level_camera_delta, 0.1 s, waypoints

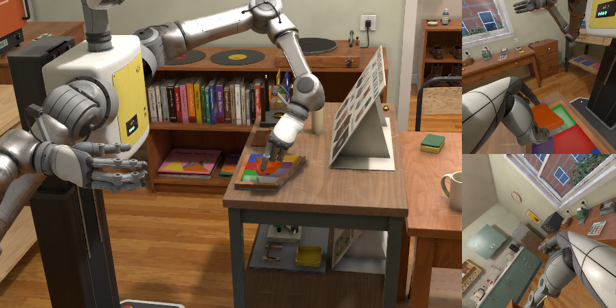R -214 484 1052, 92 10 37, 37 3 -93, 104, tips 9 -10 133, 25 112 135, 7 113 135, -11 113 131. L 64 753 1560, -37 92 13, 31 -1 95, 33, tips 13 -17 134, 16 -84 136, 7 -48 68, -11 -46 60. Base. Camera 827, -2 42 91, 100 5 0

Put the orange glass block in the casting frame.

R500500500500500500500 L500501501500500500484t501475495i503525495m500500500r500500500 B500500500
